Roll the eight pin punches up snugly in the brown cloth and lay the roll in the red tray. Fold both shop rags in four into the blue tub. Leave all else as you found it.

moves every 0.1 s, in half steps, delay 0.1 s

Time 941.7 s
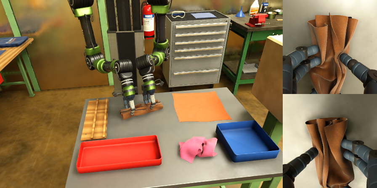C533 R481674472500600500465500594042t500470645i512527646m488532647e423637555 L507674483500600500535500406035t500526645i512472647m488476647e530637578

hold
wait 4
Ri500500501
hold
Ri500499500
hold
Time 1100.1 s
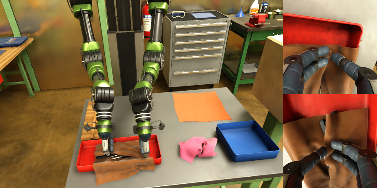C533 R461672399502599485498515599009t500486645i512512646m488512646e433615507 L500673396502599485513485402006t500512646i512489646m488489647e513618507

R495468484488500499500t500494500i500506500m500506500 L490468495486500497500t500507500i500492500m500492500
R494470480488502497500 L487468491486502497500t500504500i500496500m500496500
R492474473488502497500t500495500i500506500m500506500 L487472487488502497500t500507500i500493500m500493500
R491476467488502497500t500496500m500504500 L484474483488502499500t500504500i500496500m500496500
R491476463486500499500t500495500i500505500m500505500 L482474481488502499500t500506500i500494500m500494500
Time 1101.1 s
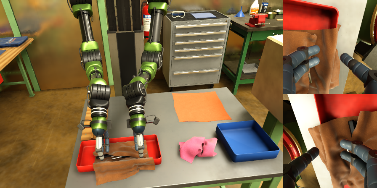C533 R459662387504595468499532595038t500472646i512527646m488527647e432613505 L495663389505595468510468406038t500528646i512473646m488473647e511619508

R497494490 L496492496490502499500
hold
hold
hold
hold
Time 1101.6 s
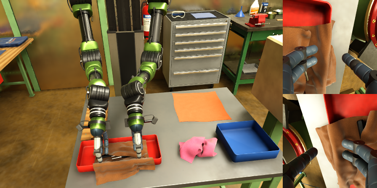C533 R458661384505593463500537593043t500469646i512529646m488530647e432613505 L494661388505593463509462408044t500531646i512470646m488470647e510620509

R500500502500498502500t500503500i500499500m500498500 L500502502502500500500t500497500i500502500m500502500
R500506500t500507498i500495499m500494499 L500504500506500501500t500493498i500505499m500505499
R500512498502496504500t500503499i500498500m500497499 L500506500508500501500t500496499i500502500m500503500
R500518496502496504500t500509498i500492499m500492498 L502510498508500501500t500491498i500507499m500508499
R500522496502494504500t500500501i500500501m500499500 L502512498508500501500t500499500i500501500m500501500
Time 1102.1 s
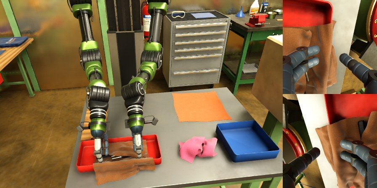C533 R458662384504593464499536593035t500474644i512527646m488526646e432613504 L494662388504594465509465407035t500526644i512473646m488473646e510619508

R500524496502494504500t500506499i500495499m500495499 L502516498508500501500t500494499i500506499m500505499
R499524494502494504500t500499501i500499500m500500501 L502516498508500501500t500503502i500500501m500500501
R499520494502496504500t500504499i500496499m500498500 L500518498508500501500t500502502i500501501m500501501
R499516494t500498501i500500501m500501501 L500516496508500501500t500498500i500501500m500502500
R501510492502498502500t500503500i500498500m500498500 L500516498508500503500t500499500i500501500m500501500
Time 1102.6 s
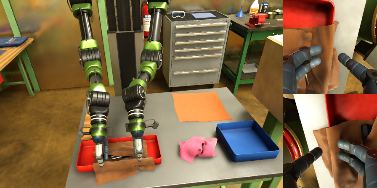C533 R458668382503594466494534594026t500479644i512522646m488522646e432610501 L494666387503596471509470405030t500524646i512477647m488477647e510616505

R501508492t500498501i500500501m500500501 L500514498506500501500
R499508494t500503500i500497500m500497500 L500512500504500502500
R500508498t500498501i500501501m500501501 L500512502i500501500m500501500
R500508500i500501500m500501500 L500512502i500499500m500500501
R500512502 L500512502502500500500t500496499i500502499m500503499
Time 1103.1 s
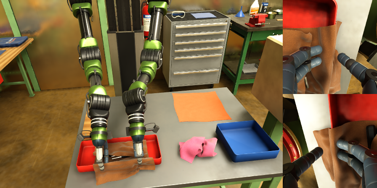C533 R458670380502594467493534594025t500479645i512521647m488521647e433606498 L494669386502597474509474404027t500522645i512478646m488478647e510614502

R500512502i500501500 L500510500t500499500i500502500m500502500
R498514504t500499500 L500506500t500495499i500504500m500504499
R498514504 L500504500t500501501i500501501m500500501
R498514504 L500500502
R498512504 Lm500499500
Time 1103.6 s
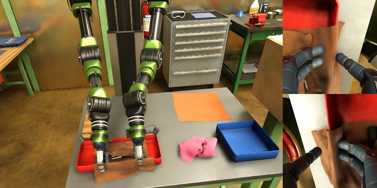C533 R459673380502594467493533594028t500477646i512522647m488522646e433605497 L494671386503597475509475404022t500520645i512480647m488480647e510613502

R498510504 Lt500501500
Rt500498500i500502500m500502500
hold
R499500506t500497500i500503500m500503500
R499498508502500500500
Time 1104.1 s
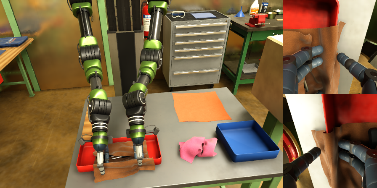C533 R458675380502594467493534594031t500475646i512524647m488523646e434604496 L494671386503597475509475404024t500521646i512480647m488480646e510613502

R499498510t500497500i500503500m500503500
R499498512i500504500m500503500
R499498514t500497500i500505500m500505500
R497498514i500505501
R497498514t500497500i500507501m500506501
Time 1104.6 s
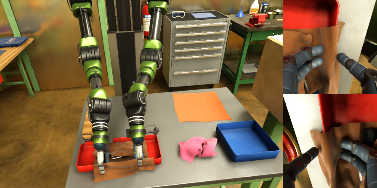C533 R459675381503595467493533594039t500471646i512527646m488527646e433605497 L494671386503597475509475404024t500521646i512480647m488480646e510613502

R497498512502500500500t500498500m500506501
R497500512t500497499i500508500m500507500
R499500510t500498500
R499500508502500502500t500499500
R499494506504500502500m500503501
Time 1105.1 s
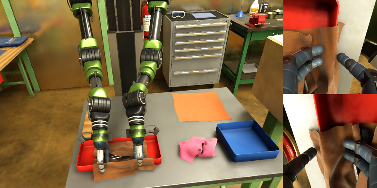C533 R458674383503595468493532595048t500467645i512532646m488532646e433607499 L494671386503597475509475404024t500521646i512480647m488480646e510613501

R498486504506500501500t500502500i500500501m500500501
R500478502508500501500t500506499i500496500m500497500
R500474500508500499500t500514496i500488498m500489498
R500478500506500499500t500522493i500482496m500482496
Rt500495502i500501501m500501501
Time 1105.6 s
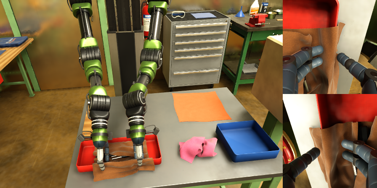C533 R458672383502596473493527596032t500477643i512526645m488527645e433606498 L494671386503597475509475404024t500521646i512480647m488480646e510613501

Rt500488504i500507502
Rt500485504
Rt500494500
Rt500498500m500501500
hold
hold
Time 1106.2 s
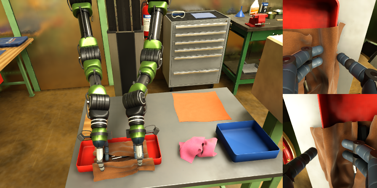C533 R458671383502597474493526596044t500468646i512529647m488530647e433605497 L494671386503597475509475404024t500521646i512480647m488480646e510613502

R498496504
L500496504
hold
R498496504
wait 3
Rt500502500i500499500m500498500 Lt500498499i500502499m500501499
R500498502502500500500i500498500
Rt500505500i500495500m500494500 Lt500499500i500501500m500501500
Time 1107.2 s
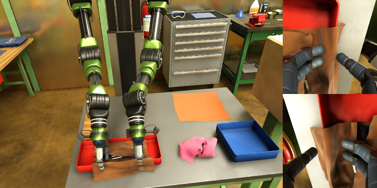C533 R458671383502597474493526596043t500469646i512529647m488529647e433606497 L494671386503597475509475404023t500520645i512481646m488481646e510613502

R500498500t500505500i500495500 L498498504t500499500i500501500
R498496500502500502500t500505500i500495500m500494500 Lt500501501i500499501m500498501
R498496500t500505500i500495500m500494500 L498500504t500499500i500501500m500501500
R498496500t500505500i500495500m500494500 Lt500498500i500503500m500502500
R498498502502500500500t500505500i500495500m500494500 Lt500495500i500505500m500504500
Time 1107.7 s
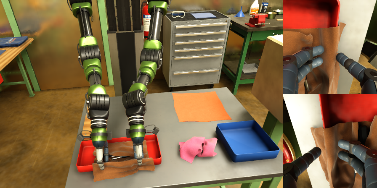C533 R458671383501597475493525597028t500477646i512522647m488521647e433604496 L494671386503597475509475404022t500520645i512481647m488481646e510614502

R498498502504500500500t500505500i500495500m500494500 L500498504502500500500i500505500m500504500
Rt500505500i500495500m500494500 L500498504504500502500t500496500i500505500m500504500
R498498504504500500500t500505500i500495500m500494500 L500498504506500501500t500495500i500505500m500504500
R498498504504500500500t500505500i500495500m500494500 Li500505500m500504500
Rt500505500i500495500m500494500 L500498504504500500500t500499499i500505500m500504500
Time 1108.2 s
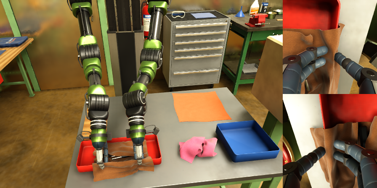C533 R458671383501597478493522597012t500484646i512515647m488512647e434602495 L494671386502597477509477403011t500516646i512488647m488486646e510613501

Rt500505500i500495500m500494500 L500500504i500506500m500504500
Rt500505500i500495500m500494500 Li500506500m500505500
Rt500506500i500495500m500494500 Lt500499500i500506500m500505500
Rt500502499i500495500m500492499 Li500506499m500505500
Ri500494500m500496499 Lt500499500i500506499m500505500
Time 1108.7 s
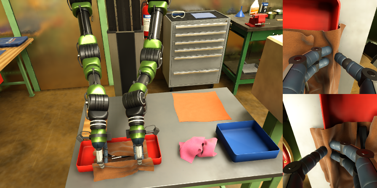C533 R458671383502598479493521597003t500487647i512508647m488508649e434601494 L494671386502598479509478403006t500517646i512495648m488492647e510612500

Ri500494500m500497498 Lm500505500
R500500504t500504499i500496500m500495498 Lm500506500
Rt500506498i500498498m500494498 Lt500495499i500505498m500502499
Lm500502498
Rt500507498i500497498m500494498 Li500506497
hold
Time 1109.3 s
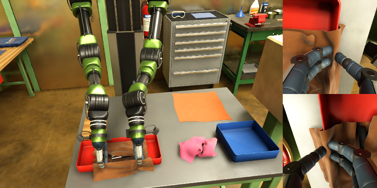C533 R458671383501598479493521597003t500486647i512505647m488506648e434601494 L494671387502598479509478403004t500517646i512495648m488495647e510612500

hold
hold
Li500506498
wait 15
R498498502 L500498502
R498496502 L500496502
R498492502 L500492502
R500488502 L500488502
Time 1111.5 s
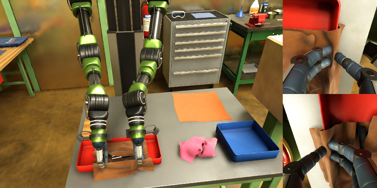C533 R458671383502598479493521598003t500486647i512506647m488506648e434601494 L494671386502598479509478403004t500516646i512495648m488495647e510612500

R500484502 L500486500
R500482502 L500482500
R498480502m500493497 L500482500
R498482502 L500482500
R498484502 L500484500m500502500
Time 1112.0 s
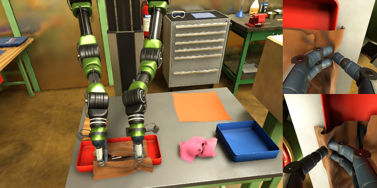C533 R458668383502598479493521597000t500489646i512504647m488505648e434602494 L494668386502598479509478403000t500513645i512497648m488497646e510612500

R498486502 L500486500t500499499i500504498
R500488502 L500488502
R500490502 L500490502
hold
hold
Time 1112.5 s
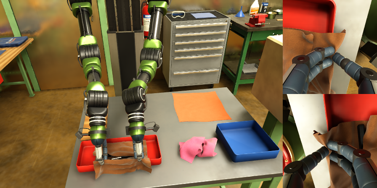C533 R458666382501598479493521597000t500490646i512504647m488503647e434602495 L494666386502598479509478403000t500513645i512499647m488498646e510612500

L500496502
R498498504
hold
hold
hold
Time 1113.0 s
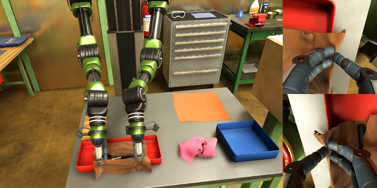C533 R458666382501598479493521597000t500490646i512504647m488503647e434602494 L494666386502598479509478403000t500513645i512499647m488498646e510612500

hold
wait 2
R500496500t500508497i500495498m500492497 L500498500t500493498i500506497m500504498
Rt500515492i500489494m500486493 L500498496t500486494i500512494m500510495
R500496498t500522488i500483491m500480490 L499498494t500479489i500518490m500516491
R498498498t500522487i500483491m500480489 L501496494
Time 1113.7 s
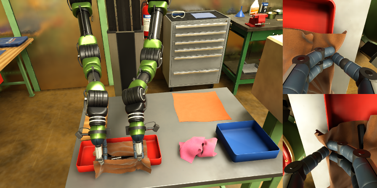C533 R458666382501598479493521597000t500492645i512503646m488503647e434602494 L494666386502598479509478403000t500511644i512500646m488499646e510612500

R498494500 L500494498
R498488502500502500500 L500490504
R499480508502502500500 L499484510502500500500
R499474512 L499478516
R498468518 L498474520
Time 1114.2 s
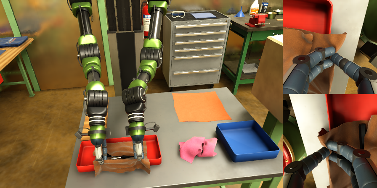C533 R458665382501598479494521598000t500492645i512503646m488502647e434601494 L494665385502598479509479403000t500510644i512501646m488500645e510611499

R498466520502500498500 L498472522502500500500
R496466520 L496472522
R496468520502500498500 L496474522502500500500
R496472522 L496476522504500500500
R496472524502502500500 L498478524
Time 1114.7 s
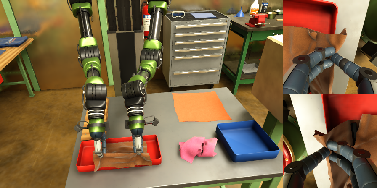C533 R457659385502598480494520598000t500492645i512503646m488502647e433605497 L493661389502598480509480403000t500510644i512501646m488500645e510614502

R496474526504502500500 L498480526
R496476528 L498482528502500500500
R496476528 L496482526502500500500
R496478528502502500500 L496482526
R496480526 L496484524504500500500
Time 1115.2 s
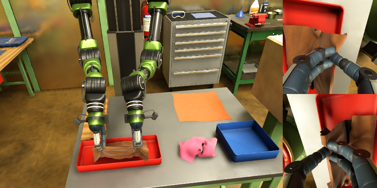C533 R457655390502598482495518598000t500492645i512503646m488502647e432609501 L493657393502598482509481402000t500510644i512501646m488500645e510616505

R496482524502502500500 L498486524
R496488520504502502500 L498488518
R497490514 L499490514502500500500
hold
R499494506
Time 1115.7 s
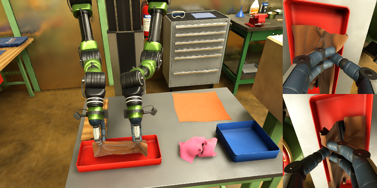C533 R456652394502599484496516599000t500492645i512503646m488502647e432612503 L492655397502599483509483402000t500510644i512501646m488500645e510618507

hold
hold
hold
hold
hold
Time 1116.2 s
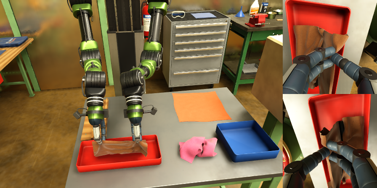C533 R456652394501599484496516599000t500492645i512503646m488502647e432612503 L492654398502599484509484402000t500510644i512501646m488500645e510618507

hold
hold
hold
hold
hold
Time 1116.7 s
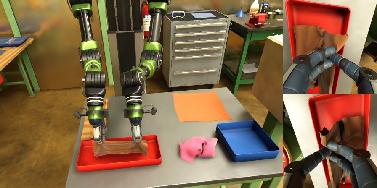C533 R456652394501599484496516599000t500492645i512503646m488502647e432612503 L492654398502599484509484402000t500510644i512501646m488500645e510618507

hold
hold
hold
hold
hold
